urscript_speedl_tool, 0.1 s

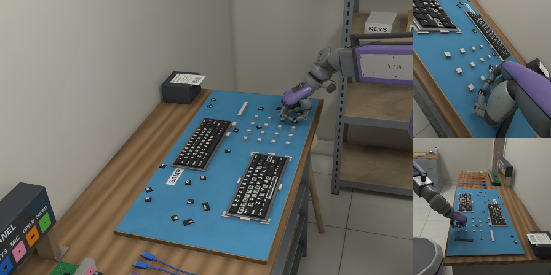R 216 842 1377, 0 100 0, -100 0 -3, 0, tips 19 34 105, 19 59 104, 7 32 73, -8 28 67, -17 31 58. Base. Camera 872, -4 54 84, 100 8 0

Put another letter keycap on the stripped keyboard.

speedl(in_tool([0.017, 0.067, -0.042, -0.04, 0.03, 0.39]), a=5)
rq_move(255)
set_thumb([0.000, 0.000, 0.000])
set_index([0.000, 0.000, 0.000])
set_middle([0.000, 0.001, -0.014])
set_ring([0.001, 0.001, -0.011])
set_little([0.000, 0.000, 0.000])
set_base([0.000, 0.000, 0.00])
